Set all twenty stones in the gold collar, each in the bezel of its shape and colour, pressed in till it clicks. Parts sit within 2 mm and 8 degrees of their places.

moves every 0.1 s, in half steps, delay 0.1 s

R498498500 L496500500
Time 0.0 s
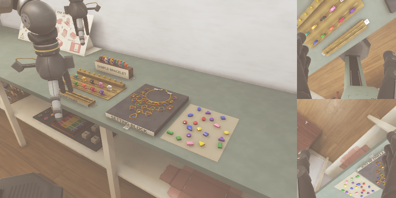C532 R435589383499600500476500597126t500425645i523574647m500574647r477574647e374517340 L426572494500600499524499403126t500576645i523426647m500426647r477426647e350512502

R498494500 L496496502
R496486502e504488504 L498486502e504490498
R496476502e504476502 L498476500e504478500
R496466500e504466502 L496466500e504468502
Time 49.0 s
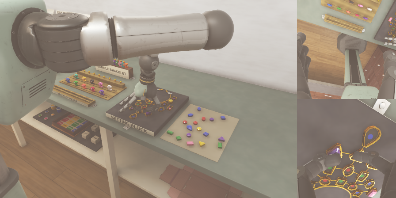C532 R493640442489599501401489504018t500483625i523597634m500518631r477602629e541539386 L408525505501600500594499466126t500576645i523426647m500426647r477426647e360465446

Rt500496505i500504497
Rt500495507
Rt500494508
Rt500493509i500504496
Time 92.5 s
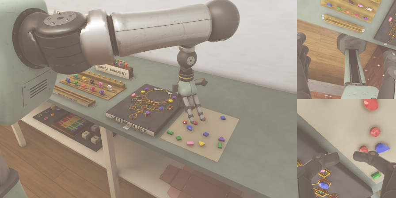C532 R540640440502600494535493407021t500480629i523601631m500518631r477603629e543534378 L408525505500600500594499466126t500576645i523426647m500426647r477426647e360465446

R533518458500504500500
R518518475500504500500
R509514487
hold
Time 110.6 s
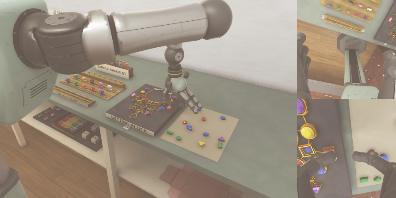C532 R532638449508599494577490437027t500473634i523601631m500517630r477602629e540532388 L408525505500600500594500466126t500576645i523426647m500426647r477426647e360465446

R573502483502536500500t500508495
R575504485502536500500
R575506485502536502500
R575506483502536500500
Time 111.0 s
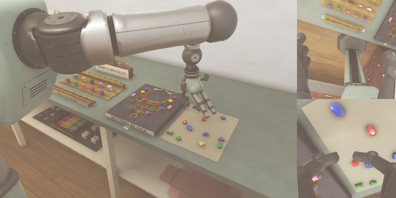C532 R549639446505600493556491418020t500480629i523601631m500517630r477602629e542535384 L408525505500600500594500466126t500576645i523426647m500426647r477426647e360465446

R571508483502536500500
R571508485502534500500
R573508485502534500500
R567510486502536500500
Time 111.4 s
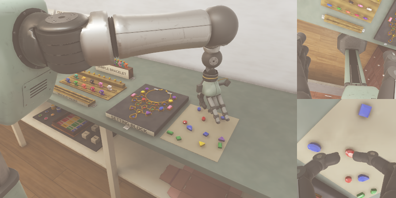C532 R566641443503600493532493406019t500481629i523601631m500517630r477602629e541537385 L408525505500600500594500466126t500576645i523426647m500426647r477426647e360465446

R557512488502534500500
R542512491502528500500
R524514494500520500500
R510510495500512500500
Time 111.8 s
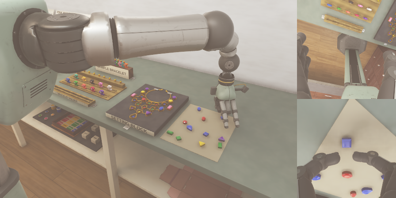C532 R577644441500600494509494401019t500481629i523601631m500517630r477602629e540541389 L408525505500600500594500466126t500576645i523426647m500426647r477426647e360465446

hold
R498498498
hold
hold
R498502498
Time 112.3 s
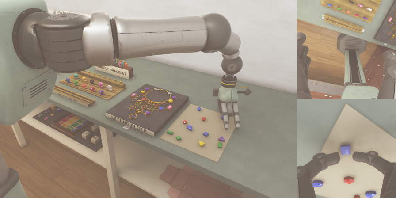C532 R578646441500600494506494400019t500481629i523601631m500517630r477602629e540542389 L408525505500600500594500466126t500576645i523426647m500426647r477426647e360465446

R500506498
R500506498
R498506498
R498504498
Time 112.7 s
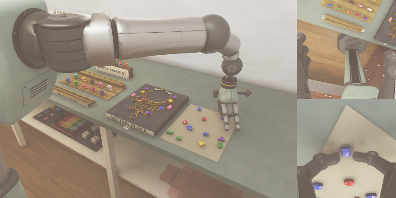C532 R579647441500600494506494400019t500481629i523601631m500517630r477602629e540542390 L408525505500600500594500466126t500576645i523426647m500426647r477426647e360465446

R498502498
hold
hold
hold
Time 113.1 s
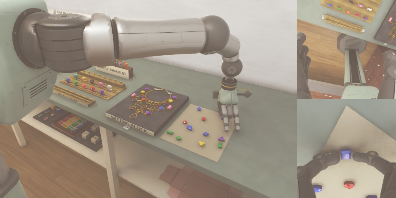C532 R579648441500600494506494400019t500481629i523601631m500517630r477602629e540543390 L408525505500600500594500466126t500576645i523426647m500426647r477426647e360465446

R496498498t500502500i500502498m500497500
Rt500504500m500495500
hold
Rt500504500m500495500
Rt500504500
Rt500500499i500502498m500498499r500500501
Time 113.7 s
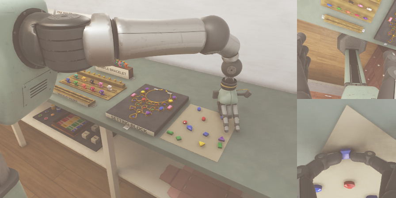C532 R579648441500600494506494400012t500484630i523600631m500513631r477602629e540543390 L408525505500600500594500466126t500576645i523426647m500426647r477426647e360465446

R496498498t500501498i500499500m500497498r500497503
Rt500500498i500498502r500495504
R496494498t500502499i500497502m500496498r500494505
R494488500i500499501r500494505
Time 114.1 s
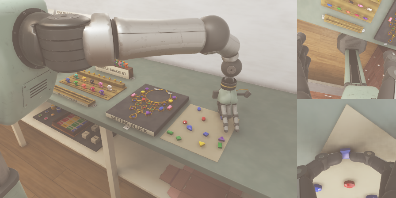C532 R578648441500600494506494400011t500484629i523597634m500512630r477599632e540543390 L408525505500600500594500466126t500576645i523426647m500426647r477426647e360465446

R482480503500504498500i500499501r500494505
R464474508500508498500r500493505
R443472516500514500500r500496503
R423472521500520502500e502484494
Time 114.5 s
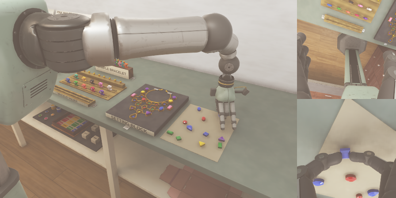C532 R573644442500600494502494400011t500484629i523595636m500512630r477592638e541540387 L408525505500600500594500466126t500576645i523426647m500426647r477426647e360465446

R413476523500524502500r500498501e502484500
R412480528500524500500
R410482528500524500500
R409484526500524500500
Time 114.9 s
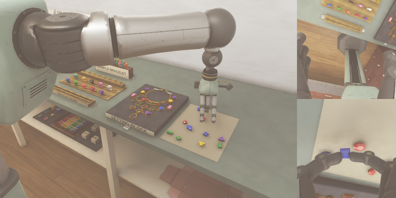C532 R555640448499600494484494401011t500484629i523595636m500512630r477590639e541538386 L408525505500600500594500466126t500576645i523426647m500426647r477426647e360464446

R409484526500524500500e493488522
R409486526500524502500e488488531
R410488528500524502500e490492533
R408492528500524500500e485486541
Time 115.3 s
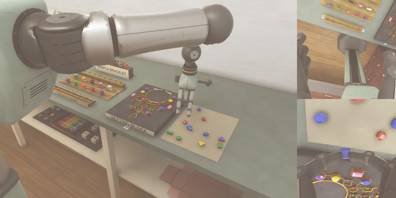C532 R535637454498600494466494406011t500484629i523595636m500512630r477589639e540536391 L408525505500600500594500466126t500576645i523426647m500426647r477426647e360464446

R415496525500524500500e483486543
R427500523500522502500e486500535
R445508515500518502500
R468516506500514500500
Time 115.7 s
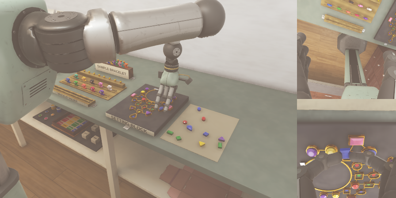C532 R518637460497600495451494413011t500484629i523595636m500512630r477589639e537535398 L408525505501600500594499466126t500576645i523426647m500426647r477426647e360465446

R484512503
R492504501
hold
R498498498
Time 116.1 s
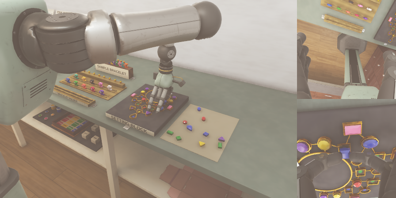C532 R515639460497600495447494416011t500484629i523595636m500512630r477589639e536536399 L409525505500600500594500466126t500576645i523426647m500426647r477426647e360465446

hold
R498498498500502500500
R498498498
R500500500
R500502500
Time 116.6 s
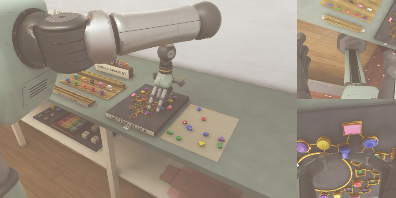C532 R515639460496600495446494416011t500484629i523595636m500512630r477589639e536536399 L408525505500600500594500466126t500576645i523426647m500426647r477426647e360465446

R500504500
R498504498
R498504498
R498504498
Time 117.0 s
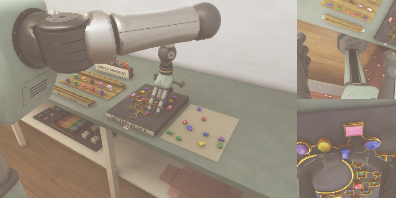C532 R515641460496600495446494416011t500484629i523595636m500512630r477589639e536537399 L408525505500600500594500466126t500576645i523426647m500426647r477426647e360465446

hold
hold
Rt500502499m500497499r500499501
Rt500501500m500499500r500499500
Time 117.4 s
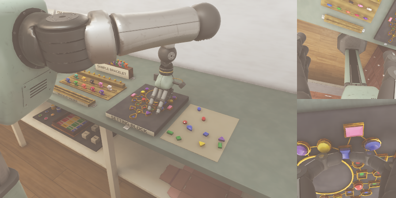C532 R516641461496600495446493416011t500484629i523595636m500512630r477590639e536537400 L408525505500600500594500466126t500576645i523426647m500426647r477426647e360465446

Rt500499500m500501500r500500499
Rr500500499
Rt500498500m500502500r500500501
Rt500498500r500501500
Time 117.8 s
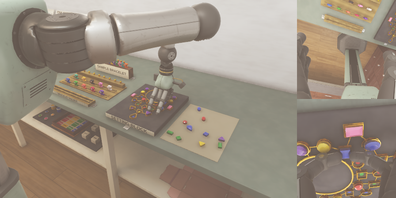C532 R516641461496600494446493416012t500483629i523595636m500513630r477590638e536537400 L408525505500600500594500466126t500576645i523426647m500426647r477426647e360465446

Rt500497500m500503500r500500501
Rt500499500
Rt500499500
Rr500501499
hold
